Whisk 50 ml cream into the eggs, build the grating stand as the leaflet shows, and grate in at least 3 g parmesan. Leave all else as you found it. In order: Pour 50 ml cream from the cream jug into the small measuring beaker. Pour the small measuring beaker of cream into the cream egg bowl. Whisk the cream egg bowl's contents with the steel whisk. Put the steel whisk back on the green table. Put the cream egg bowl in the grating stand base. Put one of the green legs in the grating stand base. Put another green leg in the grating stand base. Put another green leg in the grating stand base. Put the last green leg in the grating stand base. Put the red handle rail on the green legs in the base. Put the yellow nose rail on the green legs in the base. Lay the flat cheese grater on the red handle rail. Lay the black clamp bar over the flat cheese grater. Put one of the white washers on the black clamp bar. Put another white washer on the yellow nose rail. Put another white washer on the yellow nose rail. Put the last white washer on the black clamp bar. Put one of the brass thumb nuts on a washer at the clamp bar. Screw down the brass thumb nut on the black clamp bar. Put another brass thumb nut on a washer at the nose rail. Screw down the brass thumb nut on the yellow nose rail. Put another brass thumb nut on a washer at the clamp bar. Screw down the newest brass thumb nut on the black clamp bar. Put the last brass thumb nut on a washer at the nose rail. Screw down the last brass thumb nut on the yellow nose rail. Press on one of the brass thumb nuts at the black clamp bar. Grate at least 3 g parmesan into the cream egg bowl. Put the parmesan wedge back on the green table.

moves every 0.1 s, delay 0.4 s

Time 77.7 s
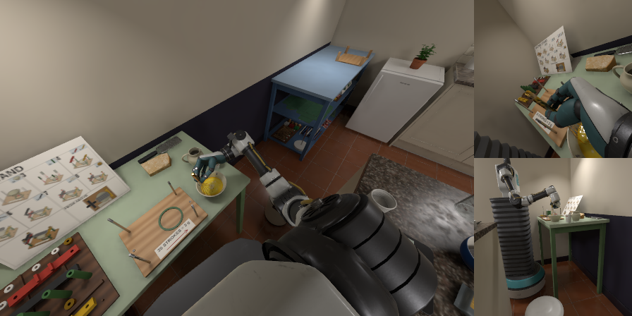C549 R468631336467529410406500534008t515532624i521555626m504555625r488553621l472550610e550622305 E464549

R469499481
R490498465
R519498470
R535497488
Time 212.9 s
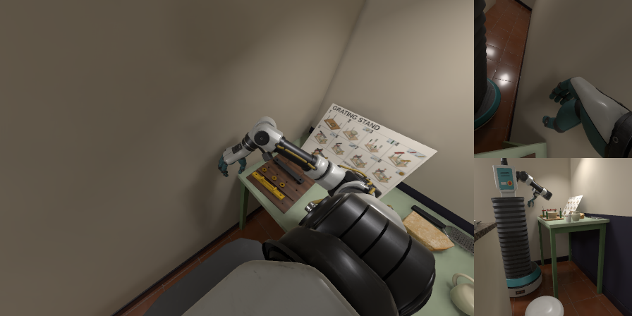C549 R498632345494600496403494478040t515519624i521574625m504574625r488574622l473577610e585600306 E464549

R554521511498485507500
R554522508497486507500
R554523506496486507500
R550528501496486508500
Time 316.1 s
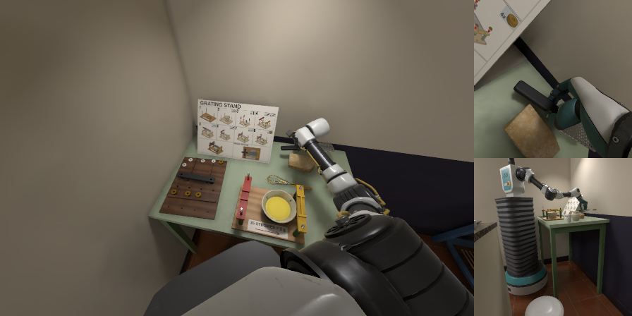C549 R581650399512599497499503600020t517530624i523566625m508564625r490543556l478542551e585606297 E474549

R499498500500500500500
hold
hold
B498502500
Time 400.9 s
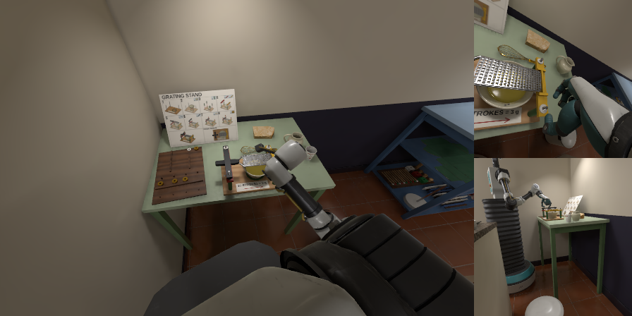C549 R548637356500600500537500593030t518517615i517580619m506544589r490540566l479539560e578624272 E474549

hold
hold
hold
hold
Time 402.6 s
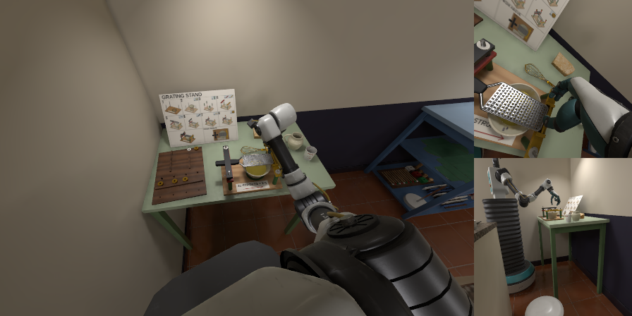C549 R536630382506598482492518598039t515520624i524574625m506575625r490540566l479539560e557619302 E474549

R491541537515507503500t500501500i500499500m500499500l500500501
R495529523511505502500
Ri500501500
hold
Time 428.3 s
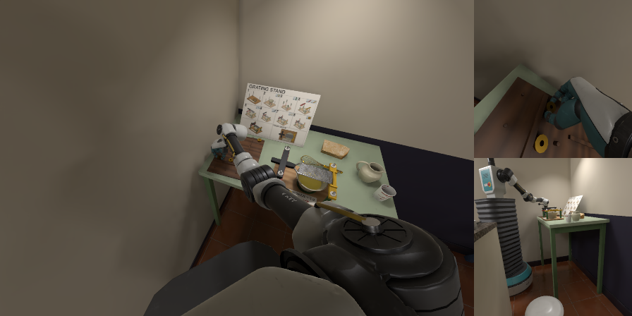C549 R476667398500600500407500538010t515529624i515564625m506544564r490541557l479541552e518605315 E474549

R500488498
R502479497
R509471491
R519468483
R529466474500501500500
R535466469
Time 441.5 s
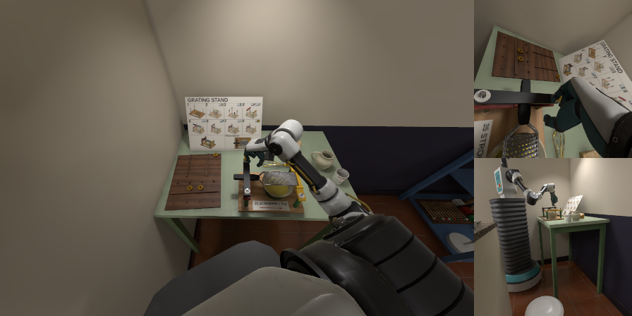C549 R516632359500600500414499552018t515522624i515568625m507544574r490540566l478539560e575619289 E474549

R523499500
R518499486i499498500
R506497478i500497500
R493498475i500494500
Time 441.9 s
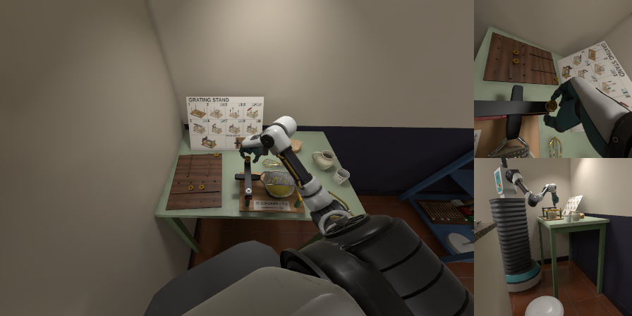C549 R516632366500600500414500551022t515523624i515575625m507544574r490540566l478539560e576617293 E474549

R481498480i501495500
R474499492i501499500
R475499506i500503500
R483500519i500504500
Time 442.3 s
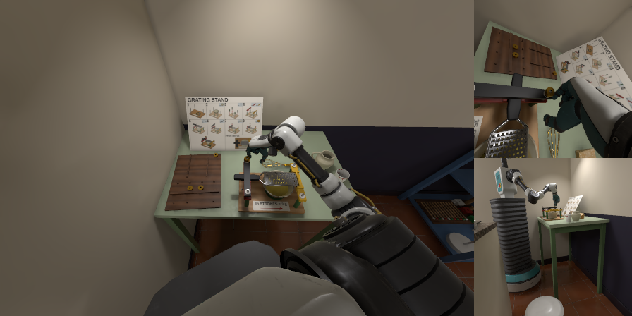C549 R522632362500600500415500552021t515523624i514573625m507544574r490540566l478539560e585611289 E474549

R496499524i499506501
R510499522i499507501
R521499514
R524499500
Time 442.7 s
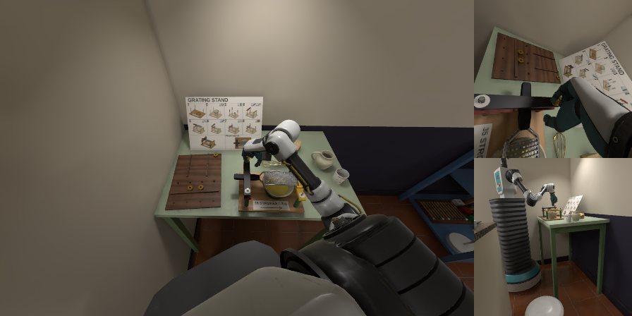C549 R515632360500600500414500552017t515522624i516566625m507544574r490540566l478539560e576619289 E474549

R518499486
R506497477i500498500
R493498475i500496500
R480498481i501496500
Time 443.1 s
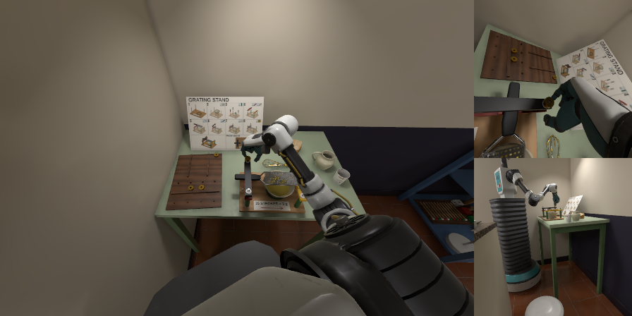C549 R517632366500600500414500551022t515523624i515575626m507544574r490540566l478539560e575617293 E474549

R474499492
R475499507
R483500519i500506501
R497499524i499508501
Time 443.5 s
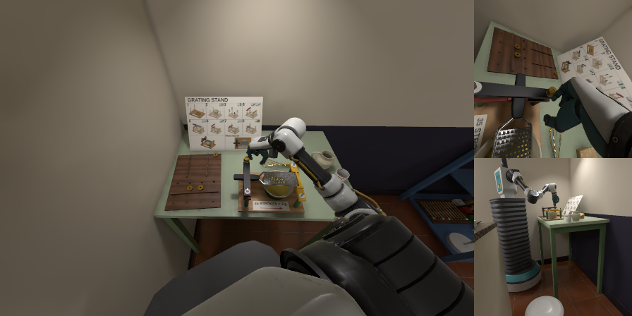C549 R521632361500600500415500552020t515523624i514570625m507544574r490540566l478539560e585612289 E474549

R510499523i499509501
R521499514
R523499500
R517499485i499498499
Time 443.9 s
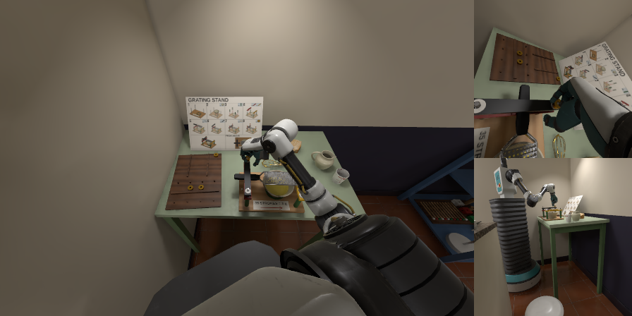C549 R514632362499600500414500551018t515523624i516568625m507544574r490540566l478539560e571620292 E474549

R506498477i499497499
R492498476i500494499
R481498481i501495500
R473498493
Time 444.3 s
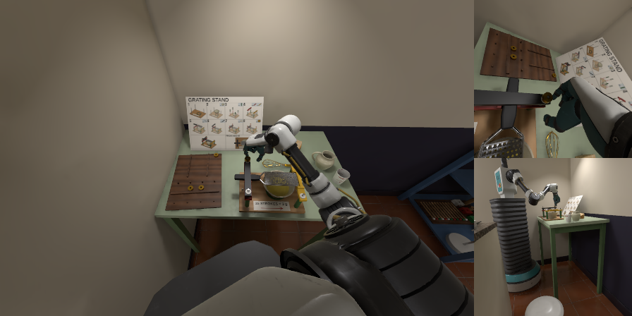C549 R520633366500600500414500552022t515523624i515576626m507544574r490540566l478539560e579615292 E474549

R475499506
R483499519i500505501
R496499524i499508502
R510499523i499509502
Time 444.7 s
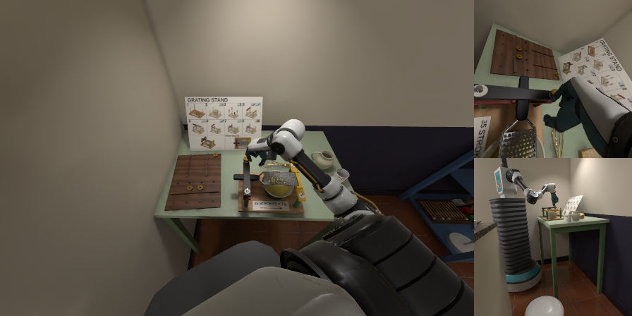C549 R519633359500600500415500552019t515522624i515568624m507544574r490540566l478539560e583613288 E474549

R521500514i498504500
R524500500
R517499486
R505497477i500498500
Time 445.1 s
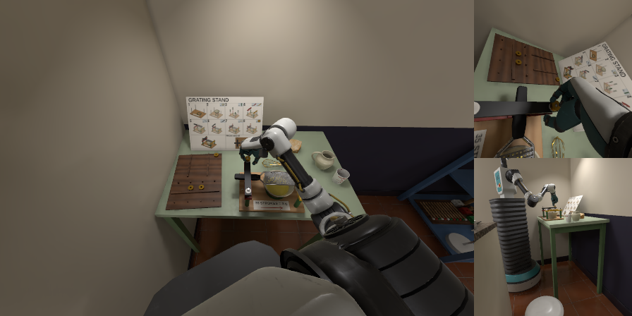C549 R514632363500600500414500551020t515523624i516570625m507544574r490540566l478539560e572620292 E474549

R495497477i501497500
R492498483i501496500
Ri501500500
hold
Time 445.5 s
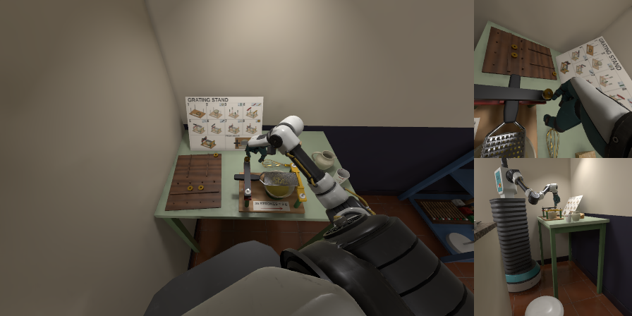C549 R521633365500600500414500552022t515523624i514575626m507544574r490540566l478539560e583613291 E474549

hold
hold
hold
R499499500i499501500
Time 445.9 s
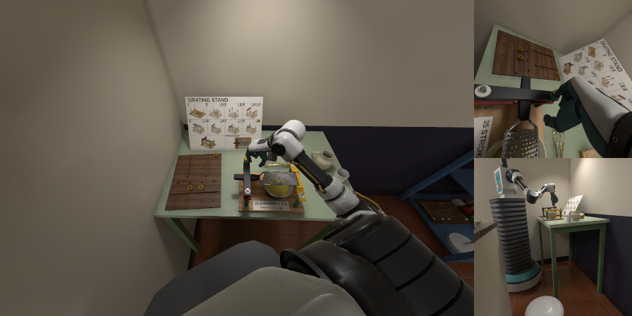C549 R520632359500600500414500552020t515522624i515571625m507544574r490540566l478539560e587612288 E474549

R499499501
Ri499502500
hold
hold
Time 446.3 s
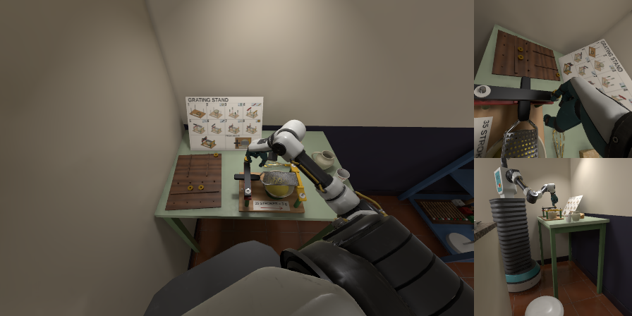C549 R521633359500600500414500552020t515522624i515570625m507544574r490540566l478539560e587611288 E474549

R498500501
R497500503
R496500503i499503501
R494500502
R493500500i499506501
R492500499i499508501
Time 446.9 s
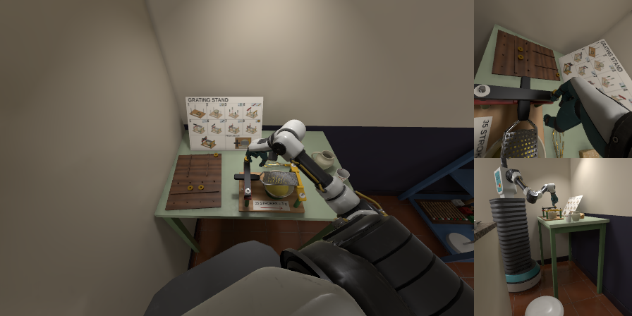C549 R521633360500600500414500551019t515522624i515570625m507544574r490540566l478539560e587611289 E474549

R491499499i499510501
R490499499i499511501
R489499501i498513501
R489499503i498514502
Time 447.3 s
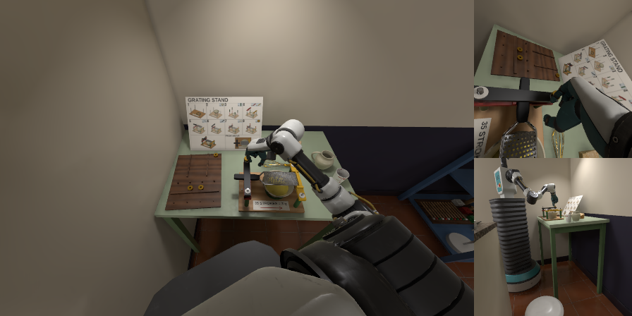C549 R519633360500600500414500552017t515523624i515566625m507544574r490540566l478539560e583614289 E474549

R490499506i498516502
R492499508i497517502
R495500509i497515501
R495500509
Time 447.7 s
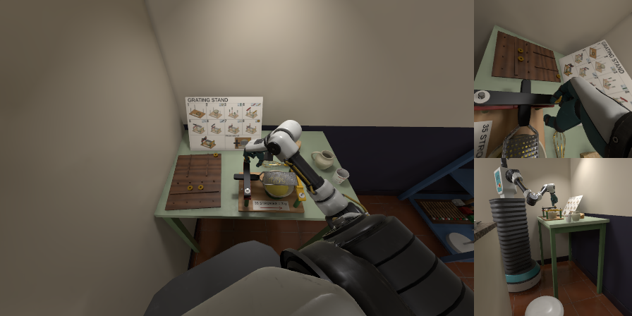C549 R517633359500600500414500551017t515523624i516565624m507544574r490540566l478539560e578618289 E474549

R497499510
R498499511i497511499
R498499508i500497499
R499499505i501491499
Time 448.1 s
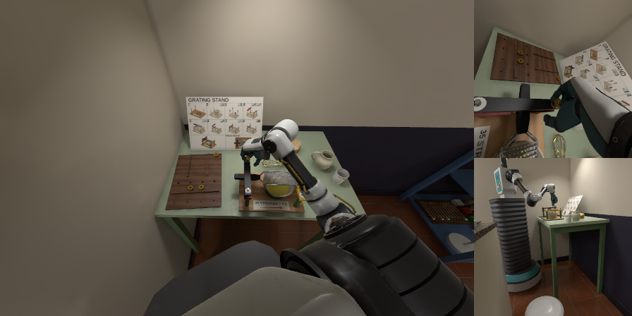C549 R515633361500600500414500551019t515523624i516570626m507544574r490540566l478539560e575619290 E474549

R501498504i501490500
R502498504i501493500
R504498504i501495500
R505499504
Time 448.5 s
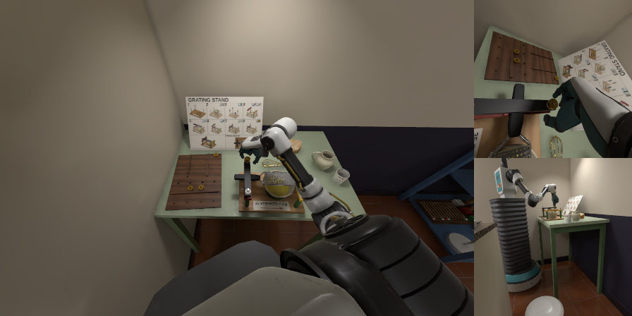C549 R514633364500600500414500551025t515522624i514580626m507544574r490540566l478539560e571620291 E474549

R506499503i501495499
R506499501
R506499499i500494499
R506499498i500494499
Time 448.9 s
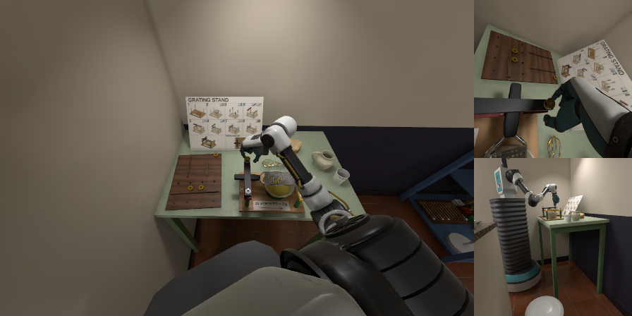C549 R516633366500600500414500552022t515522624i515574626m507544574r490540566l478539560e573619293 E474549

R505499497
R505498496i501494500
R505498495
R505499493
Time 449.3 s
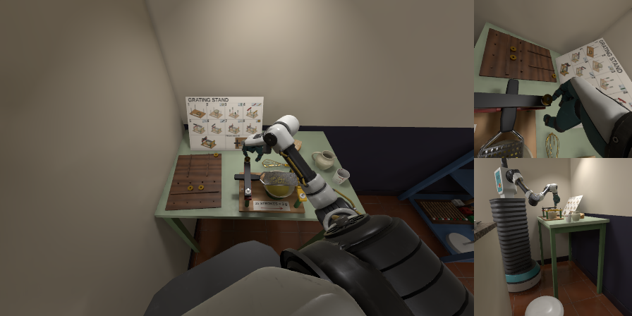C549 R518633367500600500414500552021t515523624i515573625m507544574r490540566l478539560e575617293 E474549

R503499492
R502498492
R500498492
R499499491i501499499
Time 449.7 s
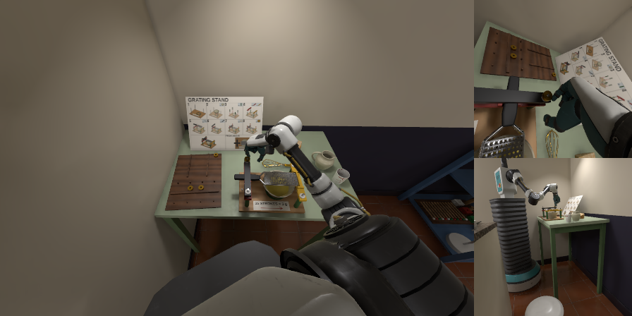C549 R520633366500600500414500552020t515523624i514571626m507544574r490540566l478539560e579615292 E474549

R498499491i501501500
R497499492i501503500
R496499493i500504501
R495499494i500505501
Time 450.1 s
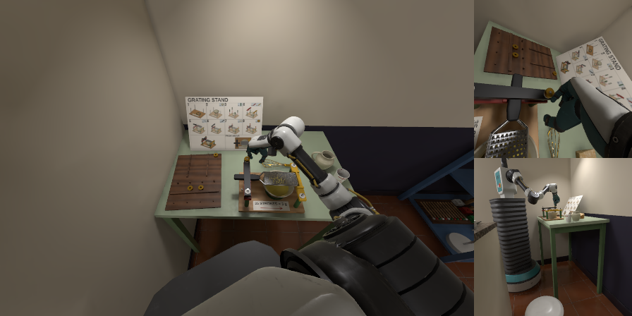C549 R521633364500600500414500552018t515523624i515567625m507544574r490540566l478539560e583613291 E474549

R493499494i500506501
R493499496i500507501
R492499497
R491500498i499508501
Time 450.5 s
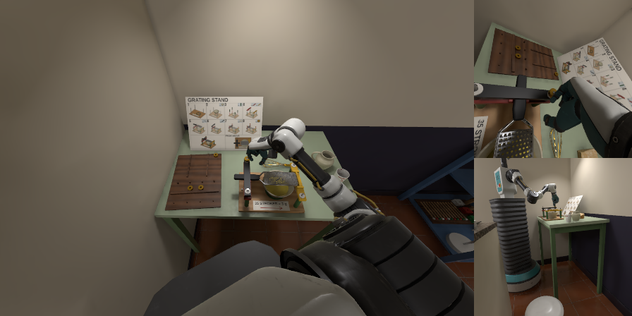C549 R521633361500600500414500552017t515523624i516566625m507544574r490540566l478539560e585612289 E474549

R490500499i499509501
R490500500i499511501
R490499502i499513501
R490499504i499514502
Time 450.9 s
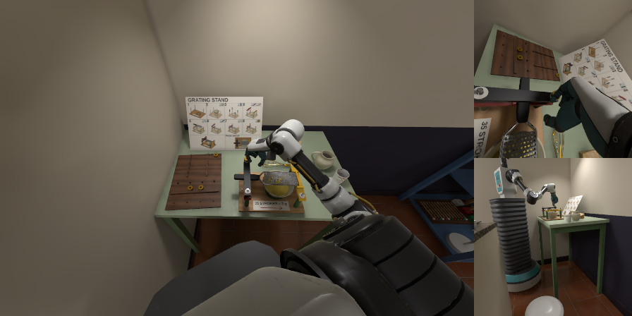C549 R519633360500600500414500552018t515523624i516567625m507544574r490540566l478539560e584614289 E474549

R489499505i498517502
R492499507i498516502
R493499509i497518502
R495499509i497519502
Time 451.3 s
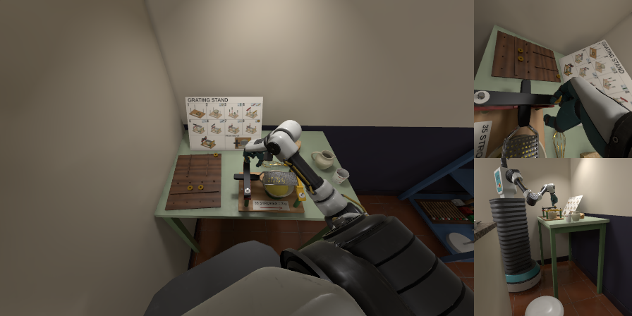C549 R517633359500600500414500552017t515523624i516566624m507544574r490540566l478539560e577618289 E474549

R499500502500500500500i496521502
R501499501i495524502
Ri495523501
R499499502
